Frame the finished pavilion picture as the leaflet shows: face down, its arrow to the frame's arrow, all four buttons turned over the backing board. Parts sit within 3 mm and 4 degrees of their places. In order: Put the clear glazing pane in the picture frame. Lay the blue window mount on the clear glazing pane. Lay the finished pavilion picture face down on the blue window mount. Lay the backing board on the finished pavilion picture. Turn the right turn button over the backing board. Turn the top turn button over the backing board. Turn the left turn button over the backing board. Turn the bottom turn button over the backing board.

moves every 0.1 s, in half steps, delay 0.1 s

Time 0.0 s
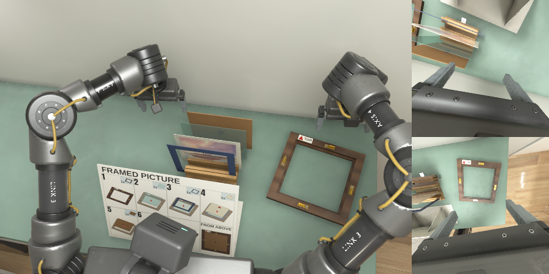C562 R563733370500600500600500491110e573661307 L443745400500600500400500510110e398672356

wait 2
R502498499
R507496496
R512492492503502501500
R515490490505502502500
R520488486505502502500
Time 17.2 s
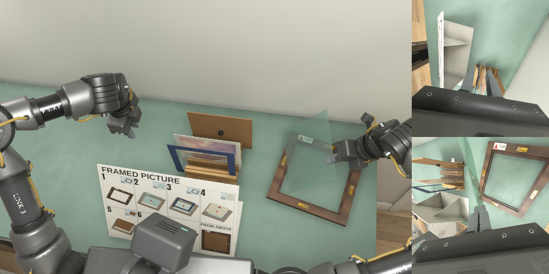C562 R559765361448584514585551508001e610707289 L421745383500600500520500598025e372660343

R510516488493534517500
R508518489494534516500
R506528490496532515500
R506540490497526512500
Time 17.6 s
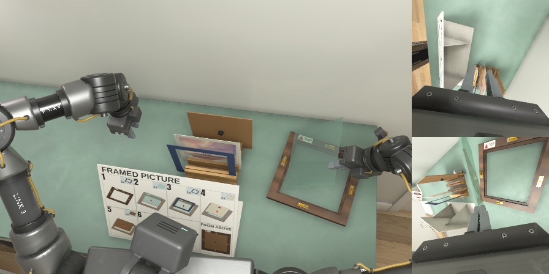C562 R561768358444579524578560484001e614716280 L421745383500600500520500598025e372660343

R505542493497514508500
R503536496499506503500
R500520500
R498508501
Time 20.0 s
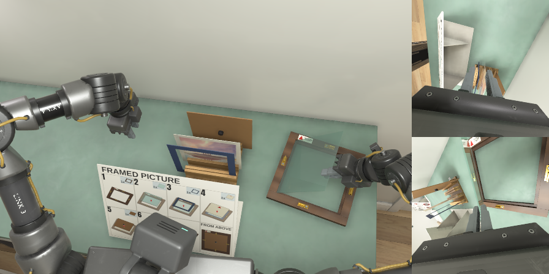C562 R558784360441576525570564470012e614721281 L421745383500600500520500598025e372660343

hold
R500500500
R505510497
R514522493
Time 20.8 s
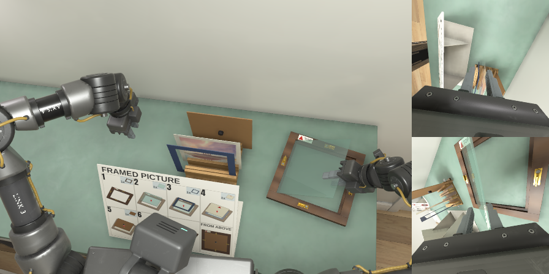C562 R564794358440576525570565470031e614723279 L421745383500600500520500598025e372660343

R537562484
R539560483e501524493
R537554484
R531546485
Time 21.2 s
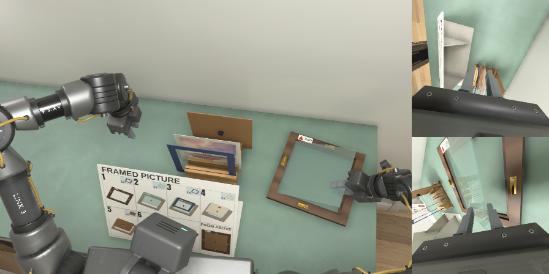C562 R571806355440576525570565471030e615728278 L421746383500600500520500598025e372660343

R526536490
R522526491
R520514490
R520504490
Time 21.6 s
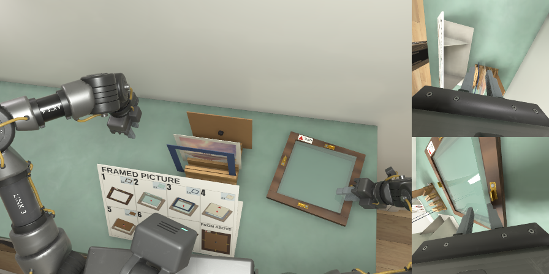C562 R576813352440576525570565471030e615730277 L421745383500600500520500598025e372660343

R513500494
hold
hold
hold
hold
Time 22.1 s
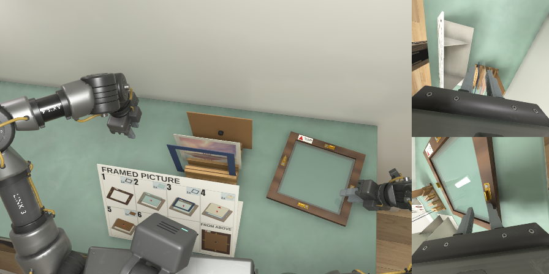C562 R579813351440576525570565471030e615730276 L421745383500600500520500598025e372661343

hold
R496492502501496497500
R491482509502490495500
R482462518505482491500
R472448525505474488500
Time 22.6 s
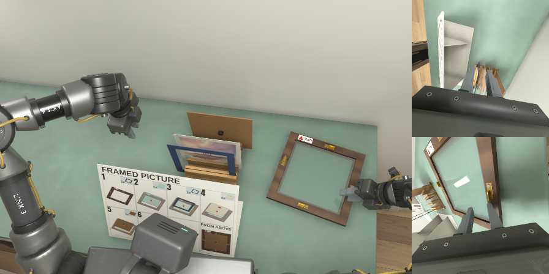C562 R578812352441577524572564473030e615730277 L421745383500600500520500598025e372661343

R465436528507468488500
R464432531506464486497
R465430533506464486500
R465428533508462485500
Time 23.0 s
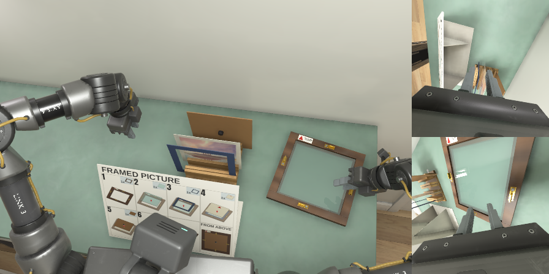C562 R572800357444581516581558492030e614725285 L421745383500600500520500598025e372661343

R465428533508462485500
R462430532507464483500
R457434530507464483500
R451438528508462485500
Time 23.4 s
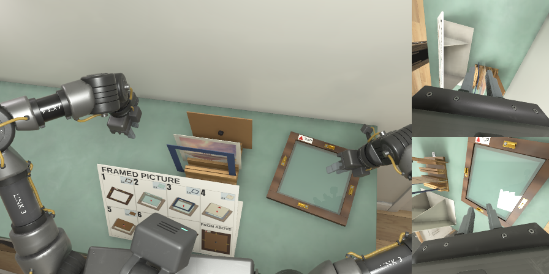C562 R565786364450586507586548517027e609715297 L421745383500600500520500598025e372660343

R445444525506462486500
R440448523506464486500
R434452519508464485500e454444556
R426456518508464485500e449446556
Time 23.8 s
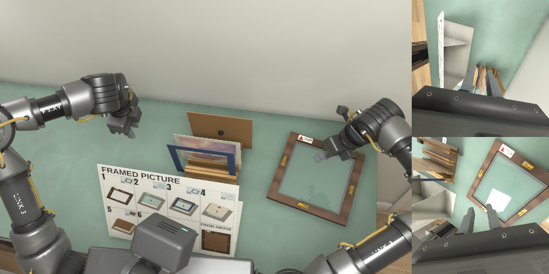C562 R554774369459591500583538541027e602705310 L421745383500600500520500598025e372660343

R418462515508464485500e443446557
R412468512508464485500
R404472509508464485500
R396476506508464485500
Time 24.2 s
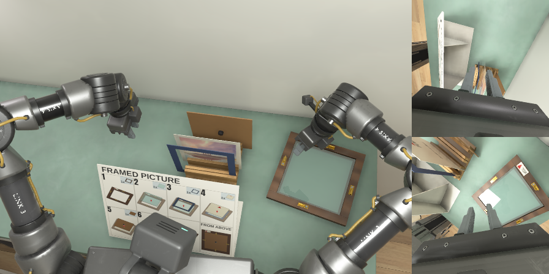C562 R538766372470595496573526563027e591694321 L421745383500600500520500598025e372660343

R393482504506464486500
R388484503506464486500e406458557
R387486502508466485500e397458553
R387486502508466485500e391460546
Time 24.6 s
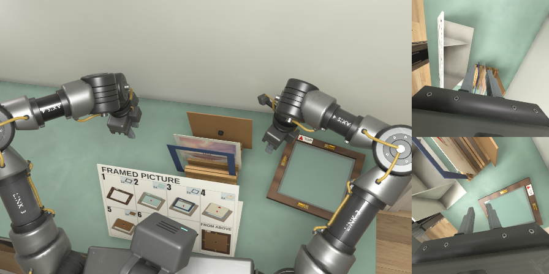C562 R517762373481598495557515581027e574686333 L421745383500600500520500598025e372660343

R387486502507466488500e387466542
R388486503507464488500
R394488503507468488500
R405490502507470488500
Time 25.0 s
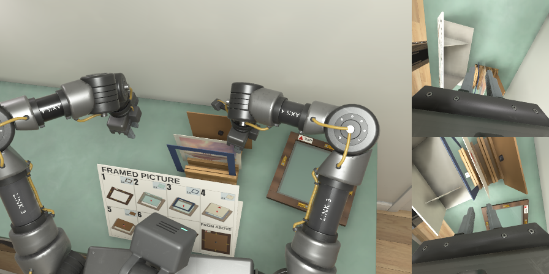C562 R494760374493600497536506593027e551679342 L421745383500600500520500598025e372660343

R429490501506478490500e411472501
R456494501504486494500e439470490
R480496501e471480490
hold
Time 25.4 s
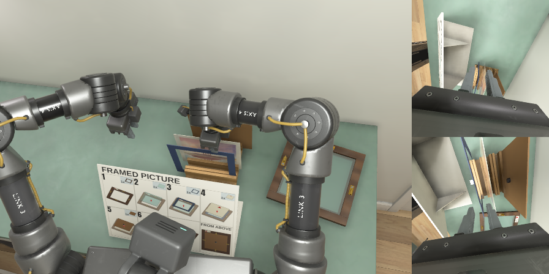C562 R479758374500600500521500598027e532673343 L420746383500600500520500598025e372660343

hold
hold
hold
hold
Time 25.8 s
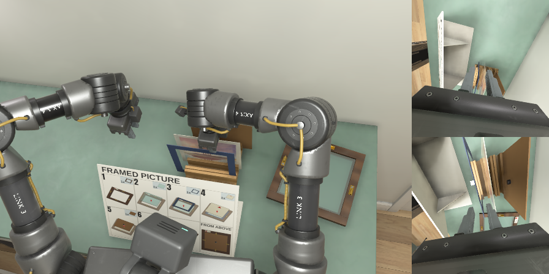C562 R478758374500600500520500598027e531672343 L421745383500600500520500598025e372660343

hold
hold
hold
R500510500
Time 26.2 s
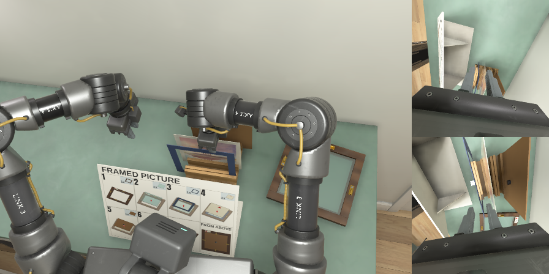C562 R478758374500600500520500598027e531672343 L421745383500600500520500598025e372660343

R500520500
R500534500500498500500
R500544500
R500550500
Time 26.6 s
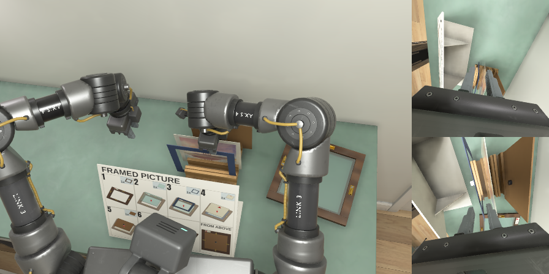C562 R478761374500600500520500598027e531675344 L421745383500600500520500598025e372660343

R500548500
R499538498
R499528498
hold
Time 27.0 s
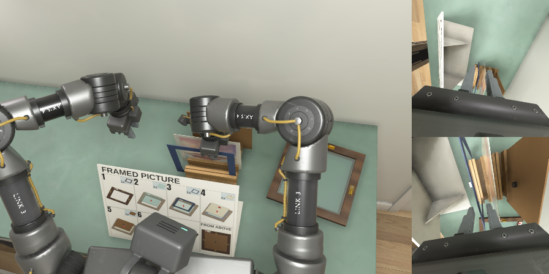C562 R478771374500600500520500598027e531681348 L421745383500600500520500598025e372660343

R502504499
hold
R500500500500500500473
hold
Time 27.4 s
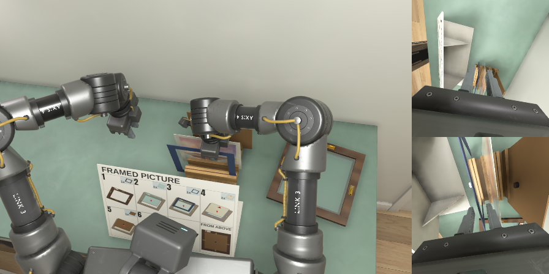C562 R478773374500600500520500598027e531682349 L421745383500600500520500598025e372660343

hold
hold
hold
hold
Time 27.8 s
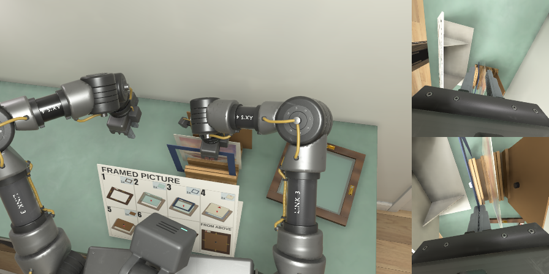C562 R478773374500600500520500598001e531682349 L421745383500600500520500598025e372660343

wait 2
R500486500
R500470500e499474485
R500444500
R504428500
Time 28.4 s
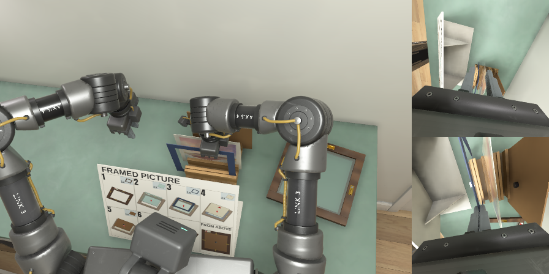C562 R478770374500600499519501598001e531680348 L421746383500600500520500598025e372660343

R521422497
R545434491
R577460485
R601484479e590486465 L504500500
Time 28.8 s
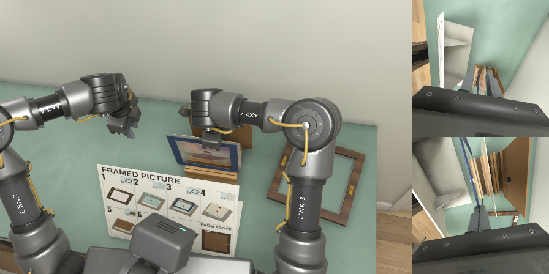C562 R482756373500600500520500598000e535671341 L420745383500600500520500598025e372660343

R616498477e601494462 L512502501
R616500477e599500456 L523506502
R617500476e597506453 L542514504
R617500474e593508448 L563520507
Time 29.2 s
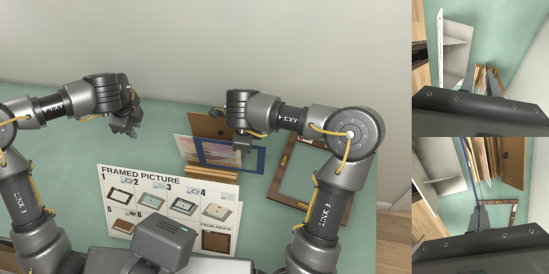C562 R503754369500600500520500598000e554670334 L423746383500600500519500598025e373661343

R616500477e587508446 L582524509
R616502477500502500500e584512443 L594528510
R616500477498504501500e579514439 L597530511
R608502476497510504500e566506434 L595530512
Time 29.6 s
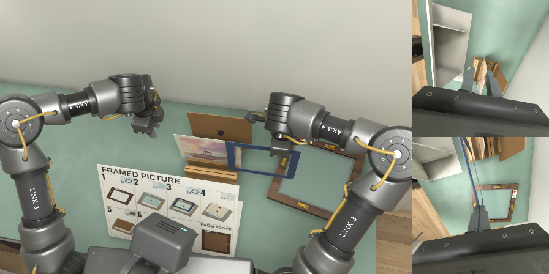C562 R527754364500600500520500598000e573672323 L438751385500600500520500598025e387664349

R579502479496520506500e551508446 L587526509
R548504485495530512500e542518464 L572522507
R525506492494536514500e536526478 L552516506
R516506497492536515500e533526482 L531512505
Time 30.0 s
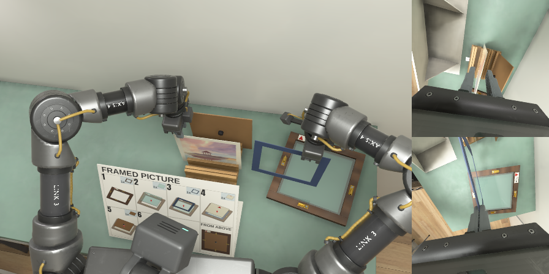C562 R544755360494600498532504595000e585675312 L456756387500600500520500598025e403669352

R513506496492536515500e531528482 L515506504
R513506494492536515500e532528480
R513506494494538516500e533530477
R513506496494536516500e532530475 L499498498
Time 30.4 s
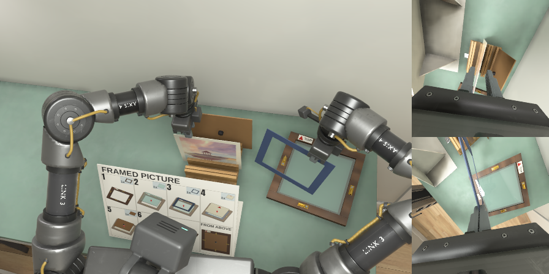C562 R547756359483598496554513583000e591680308 L460758387500600500520500598025e407671353

R513506496494536516500e533536477
R514508497492536515500e533538477
R514508497492536515500
R514510497493536517500
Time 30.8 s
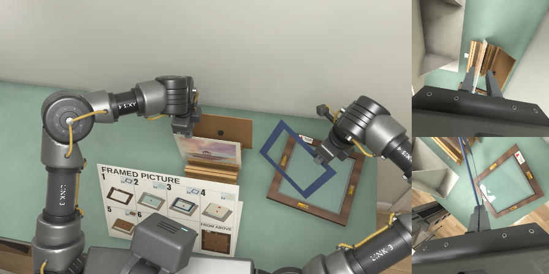C562 R550757358471596498572523566000e598687303 L460758387500600500520500598025e407670353

R513510496494536516500
R513512496494536516500
R514514497493536517500
R513514498493536517500
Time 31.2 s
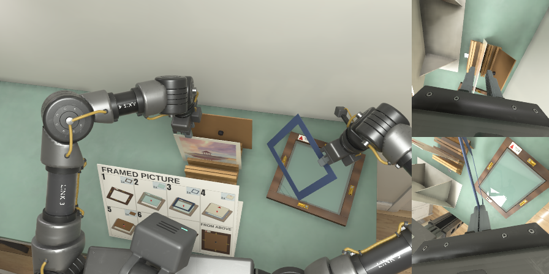C562 R553760358460592502583535544000e604695297 L460758387500600500520500598025e407670353

R511514499493536517500
R513516498494536514500
R513516498494536514500
R513516500494536516500
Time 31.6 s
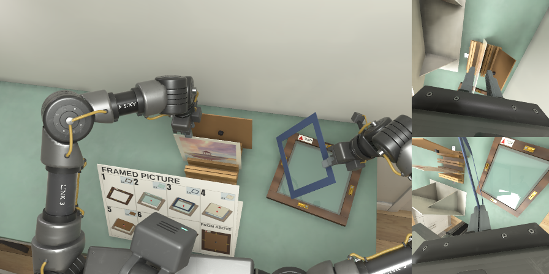C562 R556763358451587509586546520000e609704291 L460758387500600500520500598025e407670353

R513516500493536517500
R513516500493536517500
R513516500493538517500
R513520500494536516500
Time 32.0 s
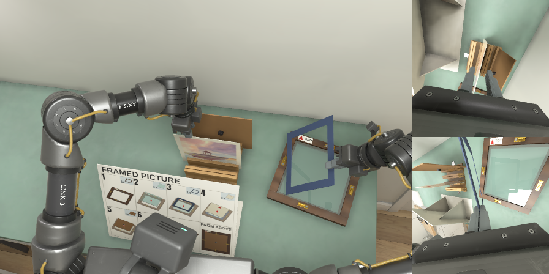C562 R559766358445582518583556496000e612712284 L460758387500600500520500598025e407670353

R513530498495532513500
R511540499496526511500
R506542499497516508500
R503536501
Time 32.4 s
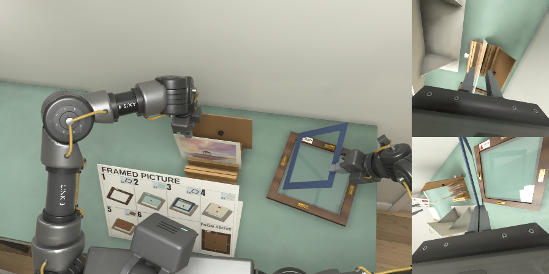C562 R561772358443577528574563476000e614720277 L460758387500600500520500598025e407670353

R500522500
hold
hold
hold
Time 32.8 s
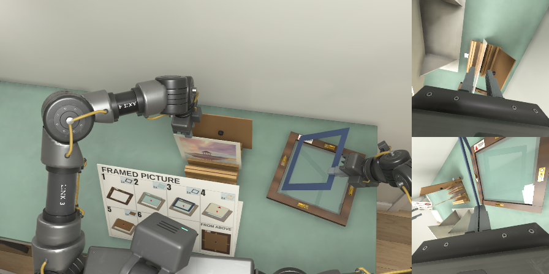C562 R562777358442576529572564473000e615722275 L460758387500600500520500598025e407670353

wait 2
R496512502 L500510500
R495522503 L498520501
R493530504 L498534501
R493528504 L499544503
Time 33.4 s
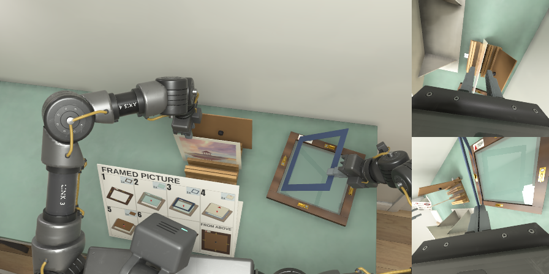C562 R561779358442576529572564474000e615722276 L460759387500600500520500598025e407671354

R490518498 L499550503
R491506491 L498550501
R495500494498500501500 L498538501
R498502501496500500500 L499526498
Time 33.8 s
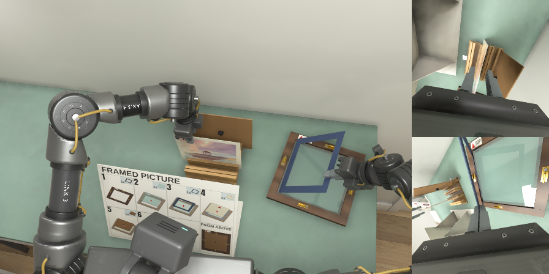C562 R560783358442576529572564473000e615723276 L460769388500600500520500598025e407677358

R500504509494500501500 L500514500
R501504511493500504500
R496504511
R491500509
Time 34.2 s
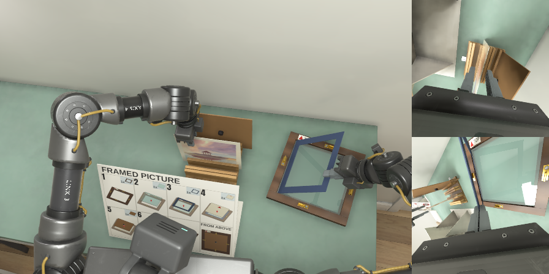C562 R559784359441577526571564471000e614722279 L460773388500600500520500598025e407679359

hold
hold
hold
R498502501500500500530 L498500501500500500475
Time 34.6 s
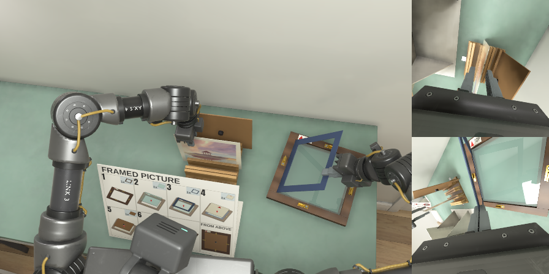C562 R559784360441577525571564470000e614721281 L460773388500600500520500598025e407679359

hold
hold
hold
hold
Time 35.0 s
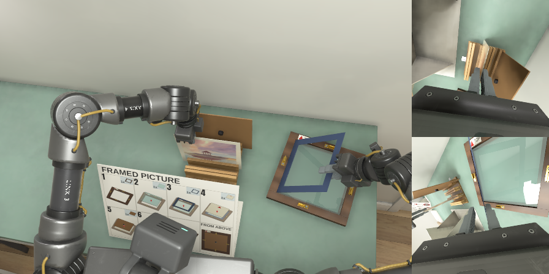C562 R558784360441577525571564470030e614721281 L460773388500600500520500598001e407679359

hold
hold
R505510497
R514524493
R525542488
